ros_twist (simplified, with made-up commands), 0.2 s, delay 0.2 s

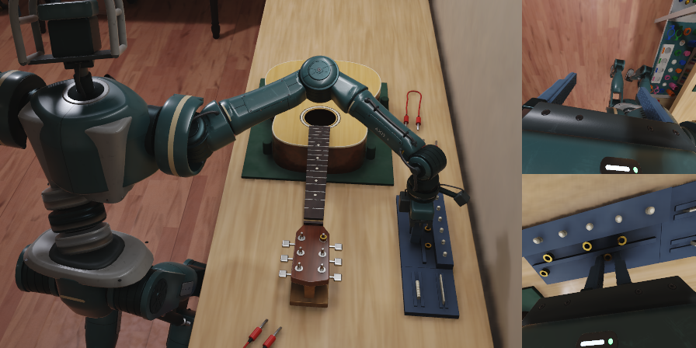R 91 -735 28, 0 0 -100, -99 -17 0, 19. L 308 281 344, 0 0 -100, 0 -100 0, 110. Base. Camera -1027 -720 1119, 73 23 -65, 28 -96 -2

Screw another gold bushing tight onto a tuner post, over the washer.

right_twist: {linear: {x: 0.000, y: 0.000, z: 0.000}, angular: {x: 0.00, y: 0.00, z: 0.00}}
right_gripper: {position: 0.000}
left_twist: {linear: {x: 0.000, y: 0.000, z: 0.000}, angular: {x: 0.00, y: 0.00, z: 0.00}}
left_gripper: {position: 0.110}
cmd_vel: {linear: {x: 0.000, y: 0.000}, angular: {z: 0.00}}
